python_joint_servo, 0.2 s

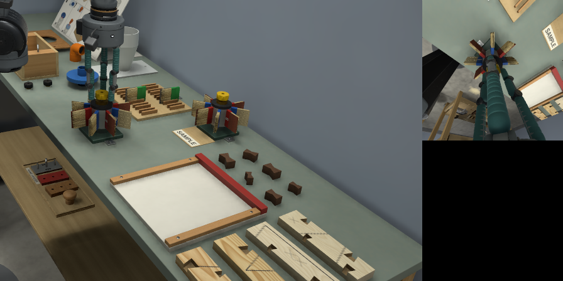R joints 26 -5 1 134 -14 53 -124, 417 -150 121, 0 0 -100, 100 -2 0, 42. Torso joints 710. Base. Camera -134 -1292 685, 56 68 -47, 81 -58 12
arm.servo_j([0.448, -0.085, 0.012, 2.332, -0.249, 0.929, -2.158])
arm.gripper.move(0.042)
torso.move(0.710)
base.move(0.000, 0.000, 0.000)

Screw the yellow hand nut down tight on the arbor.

arm.servo_j([0.516, -0.197, 0.017, 2.327, -0.249, 0.928, -2.506])
